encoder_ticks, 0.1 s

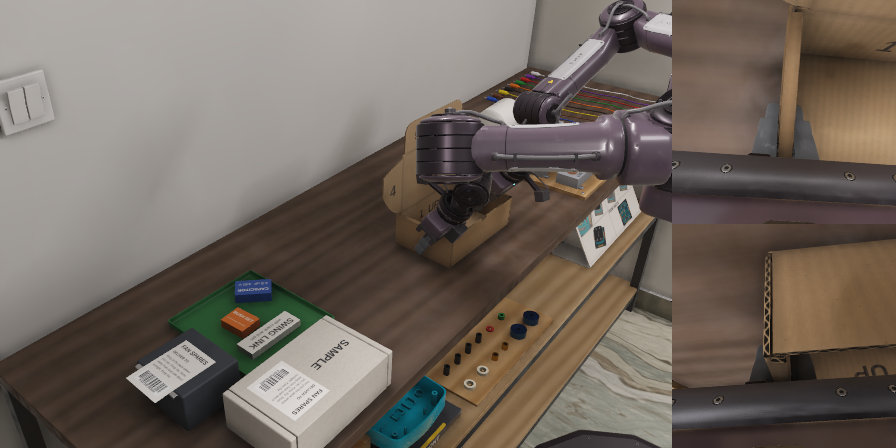R joints 88 32 -117 107 -56 -39 -15, 504 -117 27, 50 -4 -87, 8 100 0, 9. L joints 88 34 -116 105 -49 -35 -30, 518 108 25, 48 -4 -88, -8 -100 0, 9. Torso joints 747. Base. Camera -77 1151 823, 53 -66 -53, -79 -62 -1
3053,2409,718,3270,1411,1605,1878,9,3045,2433,726,3244,1487,1654,1705,9,747,0,0,2048

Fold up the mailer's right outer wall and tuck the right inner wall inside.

3052,2409,717,3269,1412,1605,1877,24,3045,2433,726,3242,1488,1654,1703,24,747,0,0,2048
